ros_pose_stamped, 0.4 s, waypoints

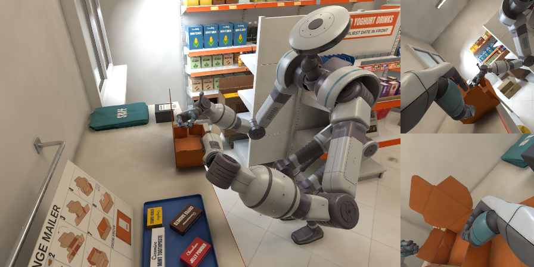R 747 -115 872, 6 99 -11, 99 -7 -7, 0, tips 27 46 152, 25 66 153, 9 54 91. L 736 233 943, 15 -65 -75, 14 76 -63, 28, tips 22 -24 153, 22 -91 155, 9 -54 93. Base. Camera 916 999 1509, -18 -84 -52, -97 23 -3
right_pose: {position: {x: 0.7475, y: -0.1147, z: 0.8723}, orientation: {x: -0.560, y: -0.490, z: -0.468, w: 0.476}}
right_gripper: {position: 0.0000}
right_thumb: {thumb_x: 0.0265, thumb_y: 0.0460, thumb_z: 0.1520}
right_index: {index_x: 0.0255, index_y: 0.0662, index_z: 0.1527}
right_middle: {middle_x: 0.0087, middle_y: 0.0541, middle_z: 0.0911}
left_pose: {position: {x: 0.7362, y: 0.2327, z: 0.9429}, orientation: {x: 0.040, y: 0.934, z: -0.343, w: 0.097}}
left_gripper: {position: 0.0279}
left_thumb: {thumb_x: 0.0216, thumb_y: -0.0245, thumb_z: 0.1534}
left_index: {index_x: 0.0220, index_y: -0.0913, index_z: 0.1548}
left_middle: {middle_x: 0.0086, middle_y: -0.0543, middle_z: 0.0928}
base: {forward: 0.0000, left: 0.0000, turn_left: 0.000}

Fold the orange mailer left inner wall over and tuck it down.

right_pose: {position: {x: 0.7494, y: -0.1138, z: 0.8645}, orientation: {x: -0.561, y: -0.486, z: -0.468, w: 0.479}}
right_gripper: {position: 0.0019}
right_thumb: {thumb_x: 0.0212, thumb_y: 0.0423, thumb_z: 0.1528}
right_index: {index_x: 0.0237, index_y: 0.0748, index_z: 0.1548}
right_middle: {middle_x: 0.0087, middle_y: 0.0541, middle_z: 0.0908}
left_pose: {position: {x: 0.7668, y: 0.2409, z: 0.9045}, orientation: {x: 0.072, y: 0.926, z: -0.361, w: 0.083}}
left_gripper: {position: 0.0277}
left_thumb: {thumb_x: 0.0215, thumb_y: -0.0248, thumb_z: 0.1534}
left_index: {index_x: 0.0218, index_y: -0.0914, index_z: 0.1548}
left_middle: {middle_x: 0.0085, middle_y: -0.0543, middle_z: 0.0925}
base: {forward: 0.0001, left: 0.0000, turn_left: 0.000}
